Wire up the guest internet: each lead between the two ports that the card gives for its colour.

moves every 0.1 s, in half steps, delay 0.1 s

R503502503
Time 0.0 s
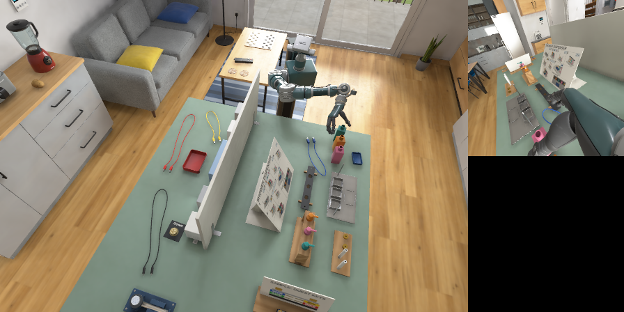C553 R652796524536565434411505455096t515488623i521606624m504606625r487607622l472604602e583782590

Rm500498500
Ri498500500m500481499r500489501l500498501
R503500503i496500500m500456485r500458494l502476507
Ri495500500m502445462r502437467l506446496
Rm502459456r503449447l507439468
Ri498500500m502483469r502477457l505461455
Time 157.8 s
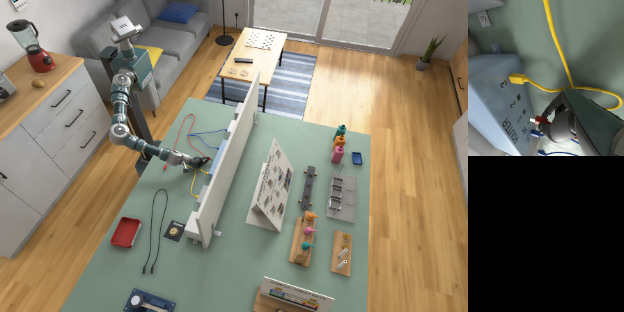C553 R457846507586505551498600493001t515535624i516557625m507545563r490543556l478542551e342783503

R510502496503478509500
R517504492504466513500
R522506491502460514500
R520504492502468511500
R513500496503482506500
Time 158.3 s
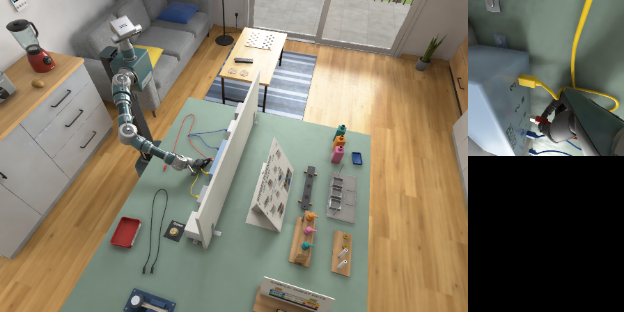C553 R459848505572510568491599494001t515535624i516557625m507545563r490543556l478542551e355786506

hold
R499496501
hold
hold
hold
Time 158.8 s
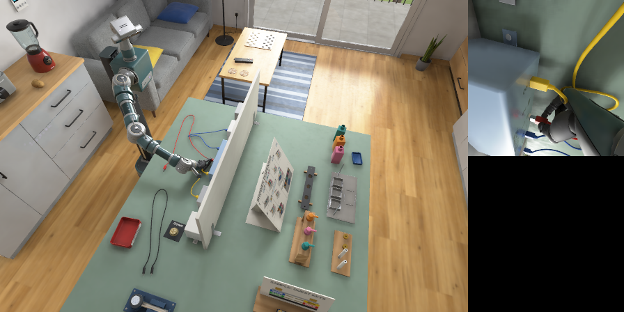C553 R461848505567511574489599495001t515535624i516557625m507545563r490543556l478542551e362788510

hold
R499498501
R499500499
R503500497
R509498497
R513498496
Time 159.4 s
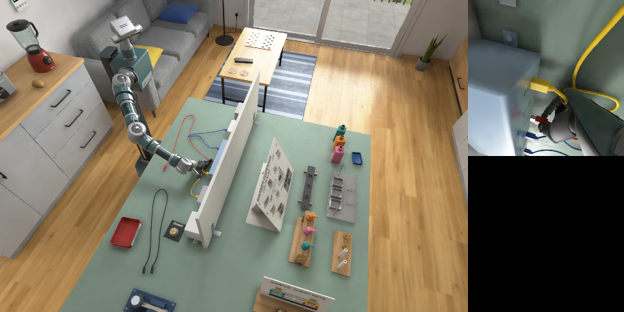C553 R461848504567511574489599495001t515535624i516557625m507545563r490543556l478542551e363788510

R514498498
R511498498
R513498499
hold
hold
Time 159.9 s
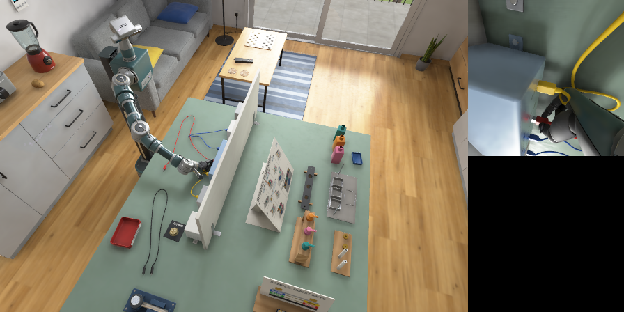C553 R464848503567512573489599494001t513535624i516557626m507545563r490543556l478542551e368789513

hold
R510496505t505528488i506472486
R513494505t506532485i507468483
R518492505t506533485
R522490507i507467482
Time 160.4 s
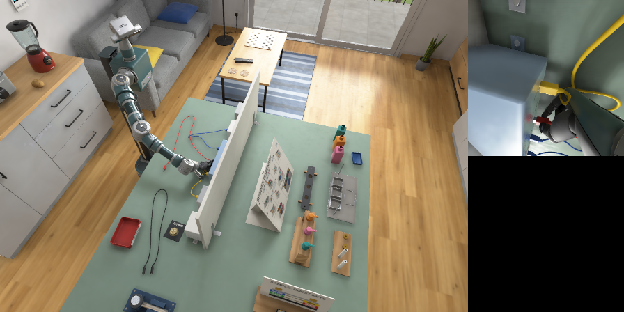C553 R464848502567512573488599494000t512536624i516557626m507545563r490543556l478542551e370789514

R527490508t507532485
R525488509
R524488511
hold
R521490511
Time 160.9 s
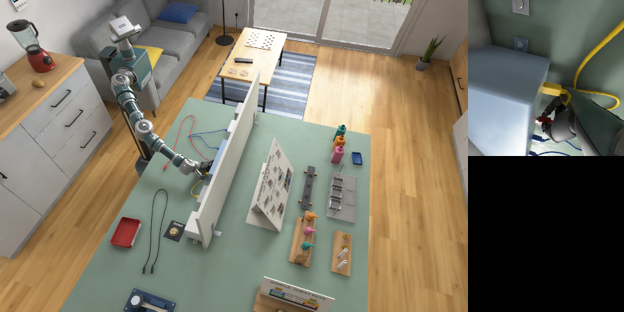C553 R466848502567513573487599494000t508539623i516559626m507545563r490543556l478542551e373789515

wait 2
R524488514t511531485i508463480
R526486517i508462479
R529484517
R530482518
R529482520
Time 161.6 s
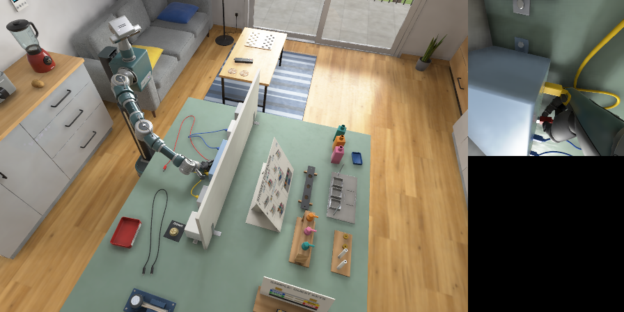C553 R466848502568513572487599494000t507541622i515560626m507545563r490543556l478542551e373789515

hold
hold
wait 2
R526484519
R528482521
R529480522
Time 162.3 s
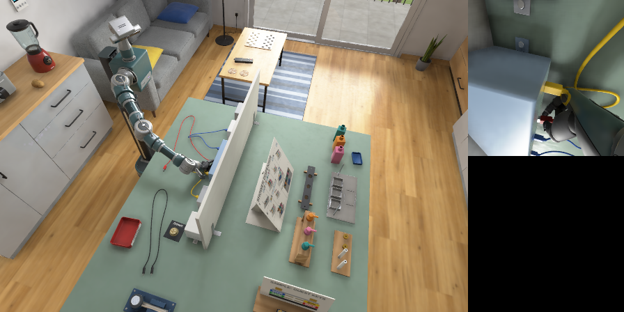C553 R466847502568513572487599494000t507542621i515562627m507545563r490543556l478542551e372788515

R530478524
hold
hold
hold
hold
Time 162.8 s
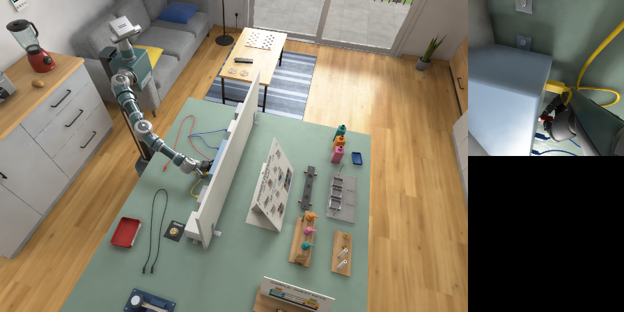C553 R467847502568513572487599494000t506543621i515563627m507545563r490543556l478542551e372788515

hold
hold
R510490510t512524489i508461481l500500501
R499496501t510509497i504476491m500501503r500499502
R497498500t508492502i501495497m500497506r500498507l501498505
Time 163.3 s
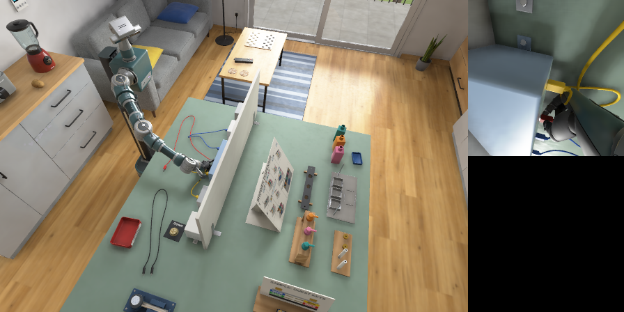C553 R467847502568513572487599495000t507543621i515563627m507545563r490543556l478542551e372788515

R500498503499496496500t507487503i500502499m500499506r500498505l501497508
R501498507499502493500t507488502i500503499
R494500508497508491500t503491501i500503499m500500502r500500502
R485502514496520487500t502496501m499500502r500500502
R480504516495528483500t502498500i500501500m499500502r500500502
